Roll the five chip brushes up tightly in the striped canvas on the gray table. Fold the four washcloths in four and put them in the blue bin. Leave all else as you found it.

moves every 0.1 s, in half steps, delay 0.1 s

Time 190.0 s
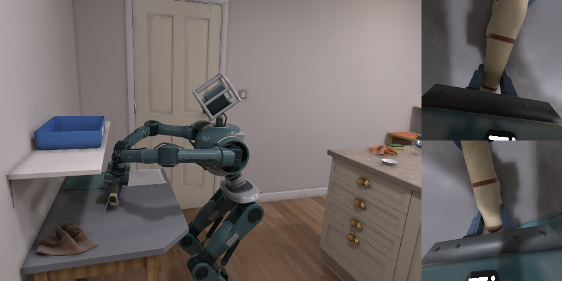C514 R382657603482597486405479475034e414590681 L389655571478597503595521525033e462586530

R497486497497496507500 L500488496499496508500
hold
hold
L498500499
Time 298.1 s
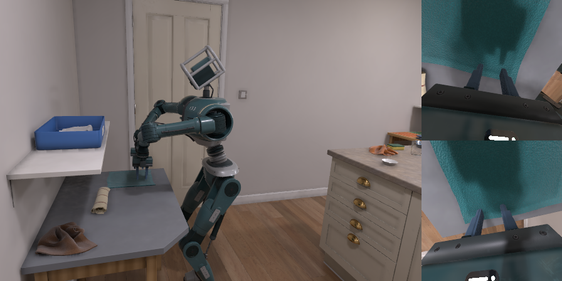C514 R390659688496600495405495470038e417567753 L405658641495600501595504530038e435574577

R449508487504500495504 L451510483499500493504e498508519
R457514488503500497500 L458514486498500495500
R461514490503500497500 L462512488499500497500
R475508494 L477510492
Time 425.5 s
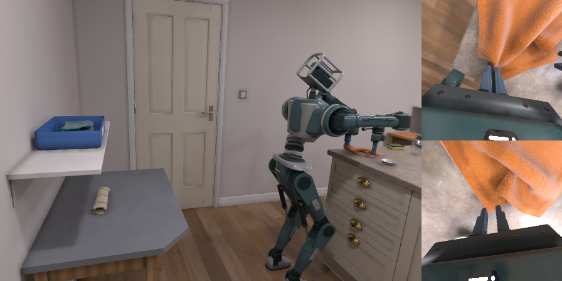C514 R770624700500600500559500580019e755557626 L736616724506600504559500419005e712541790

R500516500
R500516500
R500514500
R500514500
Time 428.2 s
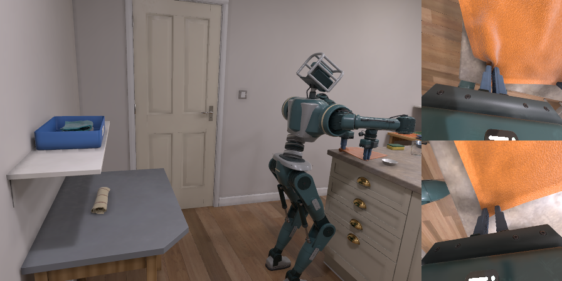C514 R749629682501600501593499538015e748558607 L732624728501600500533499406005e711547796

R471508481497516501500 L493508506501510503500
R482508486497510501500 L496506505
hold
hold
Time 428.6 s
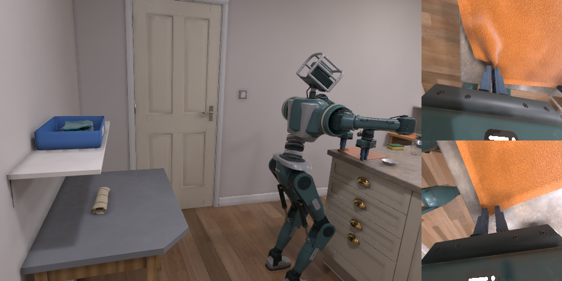C514 R744629679501600501596499528015e747559605 L731625728500600499527499404005e710548797

R498506499 L498506504
R498502506 L498510504
R499496506 L498512504
R501490503499500502504 L498514504502500501510
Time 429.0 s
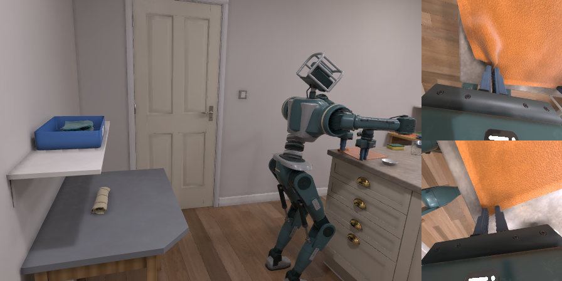C514 R743628680500600501596500528015e747559606 L731625728500600499527499404005e711549796

R502484501500500500500 L498514506502500501505
R504480502500500500507 L496510509500500500509
R503478503 L498504510
R505480504500500500503 L498506510500500500512
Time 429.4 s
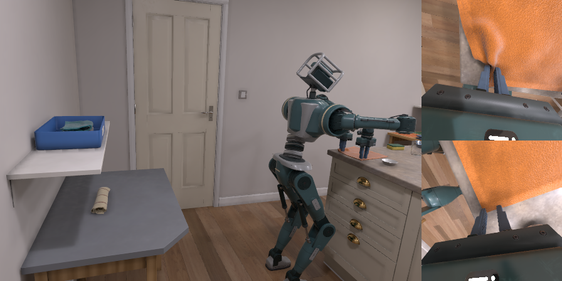C514 R744625680500600500596500528023e747557606 L731627729500600500527500404012e710549797

R512486507 L499504508
R521492513500498500504 L498504506502500501506
R526494515500496500500 L499504508
R526494515500496500503 L499504508500498500506
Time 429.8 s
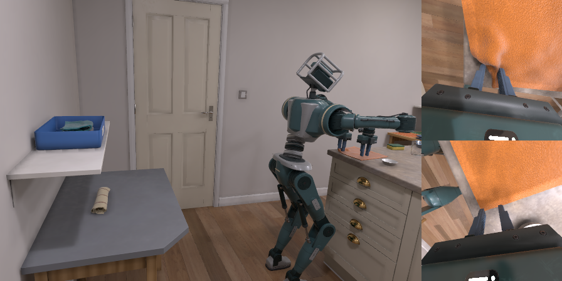C514 R746622682500600500596500528030e748556607 L730627730500600500527500404030e709549798

R524494515500496500500 L497504507
R523494516500496500503 L498504506500500500506
R525494517 L499504508
R525494517500496500505e506490516 L499504508
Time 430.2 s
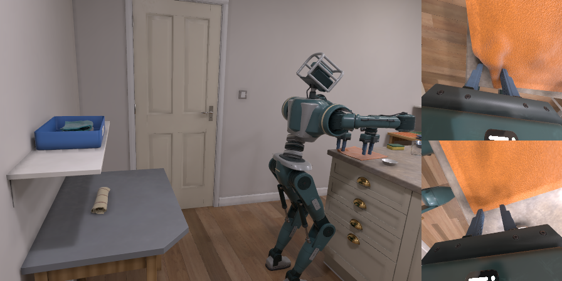C514 R751621685500600500595500531036e749556610 L730627732500600499527499404042e708549800

R522496514500496500500
R522498516498496499500 L498502504502500501500
R520500515500496500500 L503492503502506501500
R518502514 L506480502502514501500
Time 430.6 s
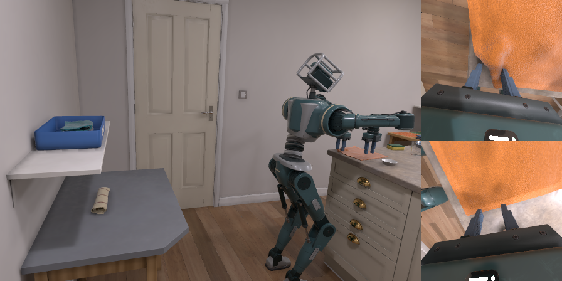C514 R756620689500600500594500533041e751554614 L730627733500600499527499404042e707550801

R517500512501498498500 L508472501502518501500
R517500512 L508470501500520500500e496480500
R516500509500498500500 L513480505500524500500e496484500
R514502508 L517490507500530500500
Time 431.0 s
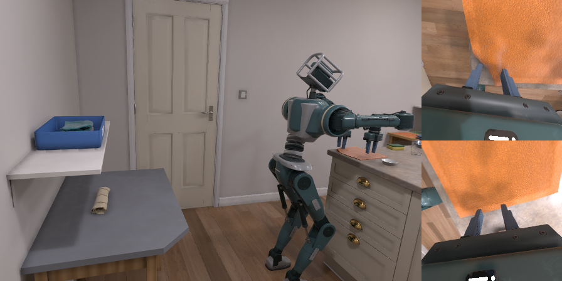C514 R760620691500600500594500535041e752555617 L731622733500600500515500401042e707547801

R510502507 L519496506500532500500
R510502507 L521498507500534500500
R510502507 L521498507500534500500
R510502507500498500500 L521498507500532500500
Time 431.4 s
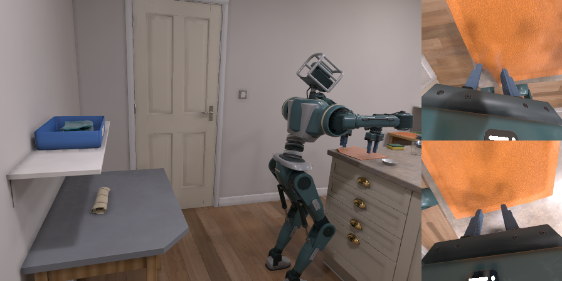C514 R763620693500600500593500536041e753555619 L735620735500600500491500400042e707547801

R510502507 L520498509500532500500
R510502507 L520498509500532500500
R510502507 L519496506500532500500
R510502507 L519496506500532500500
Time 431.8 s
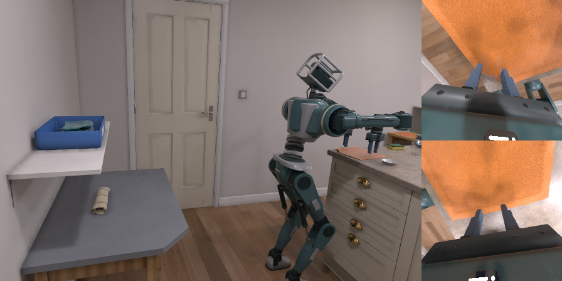C514 R765621694500600500593500537041e753556621 L740620736500600500468500405042e707548801

R511500505 L521496507500534500500
R511500505500498500500 L521498507500534500500e501496498
R507502505 L517502505500532500500
R503504503 L513504505501530498500
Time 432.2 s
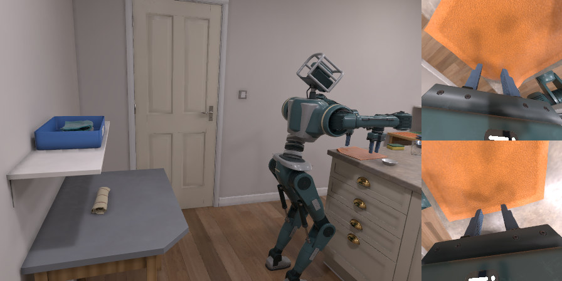C514 R767621695500600500593500537041e753556622 L743619738500600500448499415042e707548801

R503504503 L513506505501530498500
R504506502 L515506506500530500500
R504506502 L514506504500530500500
R504504502501498498500 L514506504500530500500
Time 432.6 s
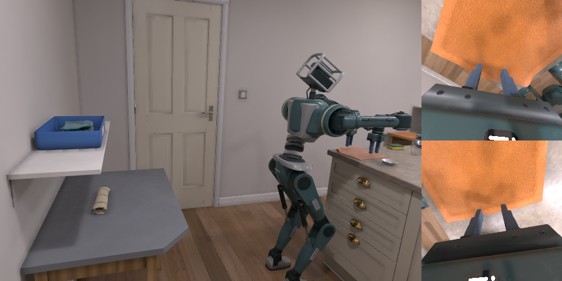C514 R768622696500600500593501538041e754556623 L747620739500600500428500431042e708549800

R503502503 L513506505500532500500
R504504502 L513506505500532500500
R506504502 L515506506500530500500
R506504502 L514504504500528500500
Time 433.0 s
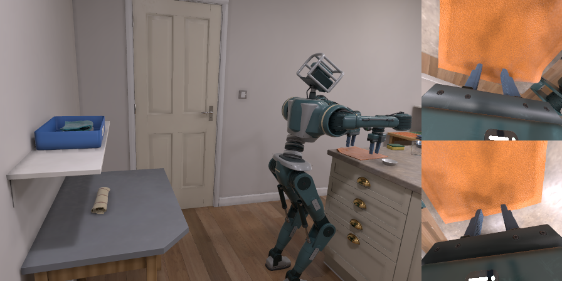C514 R769623697500600500592500538041e754557623 L750621740500600500414500449042e708551800

R503502503500498500500 L508502501500518500500
hold
L500500500
hold
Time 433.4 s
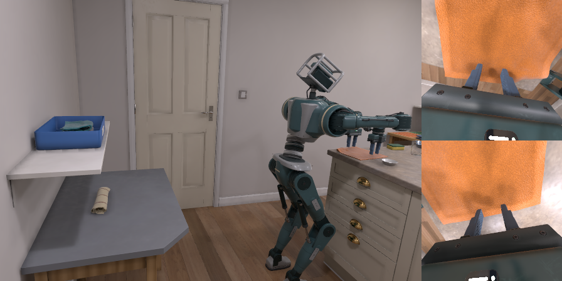C514 R769623697500600500592500539041e754557624 L752622740500600500408500461042e709552800

R498500499 L497502501
R495508502 L491508507500498500500e496496505
R489516506500498500500 L481514514
R485520509500496500500 L477518518500496500500
R485520509 L476520516500496500500
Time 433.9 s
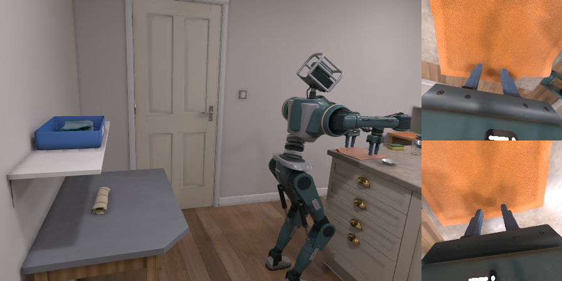C514 R768625698500600500592500540041e754558624 L749624742500600500408500460042e708552801

R491516505500498500500 L485514509
R497510501 L495510502
R500508500 L500510500
R500508500 L500510500
